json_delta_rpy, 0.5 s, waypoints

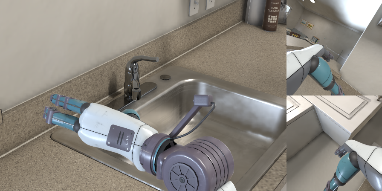R 680 -207 1324, 78 62 10, 55 -75 37, 119, tips 21 -14 152, 30 130 154, 6 130 155. L 632 551 1221, 77 -55 -31, -63 -71 -31, 119, tips 21 14 152, 30 -130 154, 6 -130 154. Camera 127 1116 1650, 51 -73 -46, -81 -59 3

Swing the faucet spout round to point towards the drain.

{"right": {"position": {"x": 0.0, "y": 0.0, "z": 0.1}, "rotation": {"roll": 0.0, "pitch": 0.0, "yaw": -0.1}}, "left": {"position": {"x": 20.5, "y": 3.2, "z": 4.7}, "rotation": {"roll": 17.2, "pitch": 4.3, "yaw": 2.6}, "thumb": {"thumb_x": -0.1, "thumb_y": 0.0, "thumb_z": 0.0}, "index": {"index_x": 0.0, "index_y": 0.1, "index_z": 0.0}, "middle": {"middle_x": 0.0, "middle_y": 0.1, "middle_z": 0.0}}}
